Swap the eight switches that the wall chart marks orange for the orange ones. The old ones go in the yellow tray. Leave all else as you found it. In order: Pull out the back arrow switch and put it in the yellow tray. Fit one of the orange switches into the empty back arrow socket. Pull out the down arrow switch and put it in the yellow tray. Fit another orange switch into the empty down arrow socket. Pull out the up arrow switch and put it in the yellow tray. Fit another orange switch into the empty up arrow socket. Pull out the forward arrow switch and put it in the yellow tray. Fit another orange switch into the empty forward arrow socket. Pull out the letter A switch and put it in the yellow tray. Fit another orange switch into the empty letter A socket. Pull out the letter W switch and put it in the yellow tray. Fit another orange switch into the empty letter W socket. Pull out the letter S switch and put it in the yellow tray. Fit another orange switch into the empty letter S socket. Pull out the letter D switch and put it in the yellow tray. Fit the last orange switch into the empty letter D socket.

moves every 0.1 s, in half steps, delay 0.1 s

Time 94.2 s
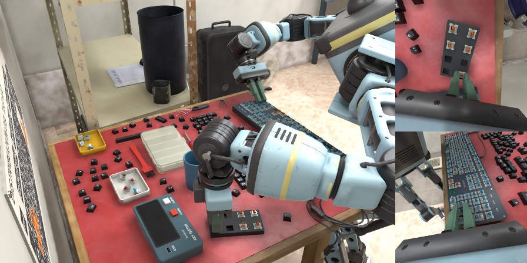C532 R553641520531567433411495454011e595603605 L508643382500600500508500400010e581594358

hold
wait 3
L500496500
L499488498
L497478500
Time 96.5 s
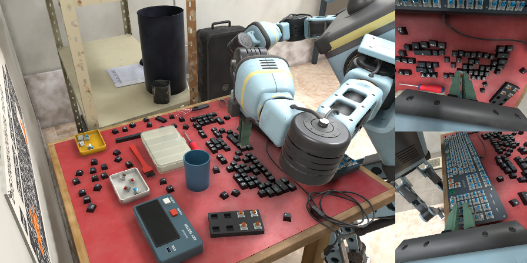C532 R553641520531567433411495454011e595603605 L528630446496600493529495404006e545584375

L544502594498492501500e417466597
L549500591500490503500
R500522500 L550500590500490503500
L552502588498492501500
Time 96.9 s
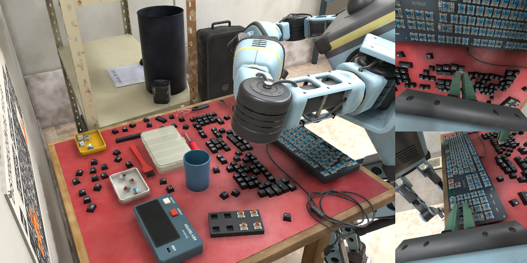C532 R553641520531567433411495454011e595603605 L539630467494599492535494406006e526577396

L552502588498492501500e455474632
L550502590498490501500e470474638
L549502591500490503500e482480639
R500520500 L547506592500492503500e494484635
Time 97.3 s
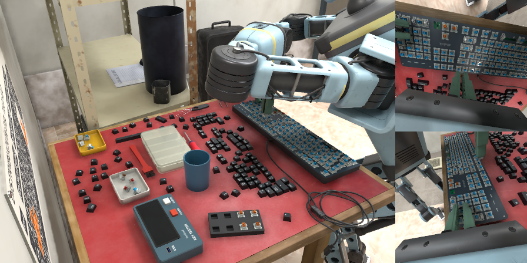C532 R553641520531567433411495454011e595603605 L550631487493599490541493409006e516571426

L546510590500492503500
L537516575
L524522557500498500500
L511528529
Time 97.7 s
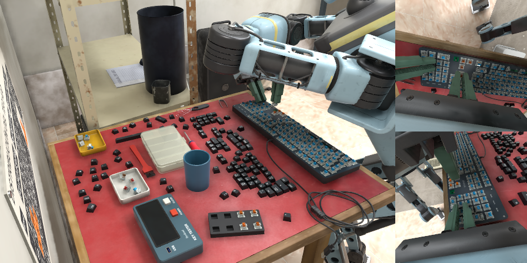C532 R553641520531567433411495454011e595603605 L560632504492599488546493412006e516569453

L501530509
L497520500
L497510500
L497506500
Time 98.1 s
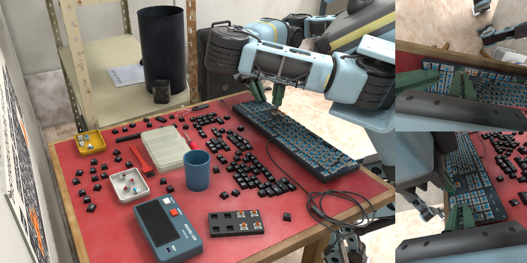C532 R553641520531567433411495454011e595603605 L562638510492599488547493412006e517573458

hold
hold
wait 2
L501504502
L502508503
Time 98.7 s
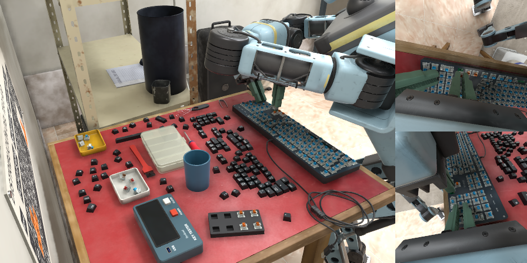C532 R553641520531567433411495454011e595603605 L562639510492599488546493412006e517573458

L500510503500498500500
L498508501
L500504503500500500500
L501502504
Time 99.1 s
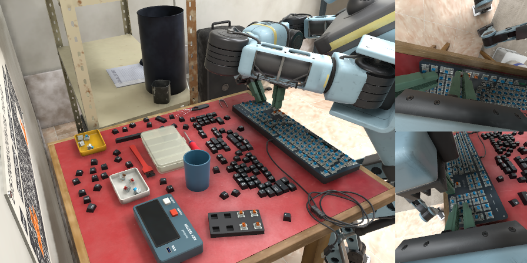C532 R553641520531567433411495454011e595603605 L562640510492599488547493412006e517574459

L499502506
L499502506504500499500
L498502501509500496500
L498502501514502495500
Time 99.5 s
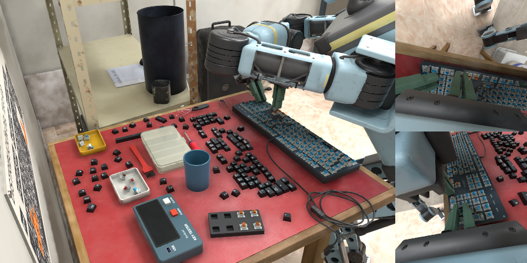C532 R553641520531567433411495454011e595603605 L563640511492599489547494412006e517574460

L499504498514502495500
L499504498511500495500
hold
L498500501502500499500
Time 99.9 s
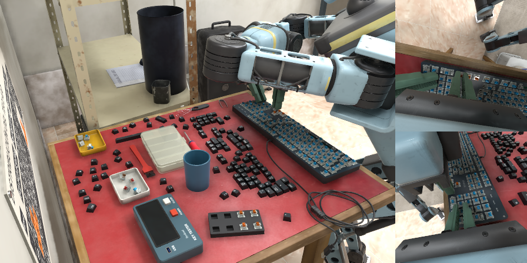C532 R553641520531567433411495454011e595603606 L563641510496600498546500411006e515576453

hold
hold
L498506501
L498512501502502499500
L498514501
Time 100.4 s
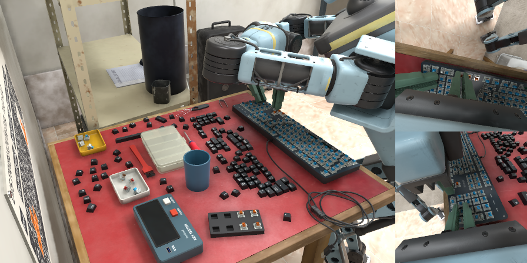C532 R553641520531567433411495454011e595603605 L563641510496600499546501411006e515577453

L498516501
L498516501500500500500
hold
L498508501
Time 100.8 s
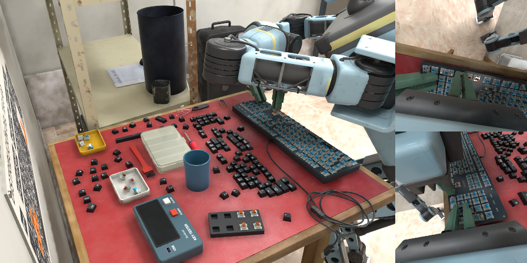C532 R553641520531568433411495454011e595603605 L563642510496600499546501411006e515577453

L500500500
hold
hold
R500510500 L498500501500500500510
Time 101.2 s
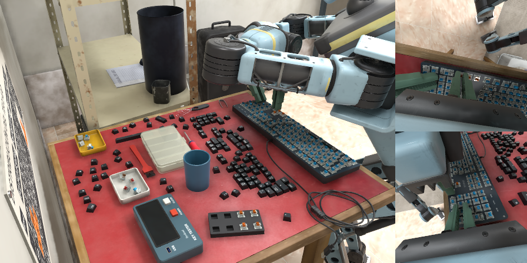C532 R553641520531567433411495454011e595603606 L563641510496600499546501411006e515577453

R500500500 L498498501500500500504
R500486500 L500492500
R500474500 L502482499
R500478500 L502478499
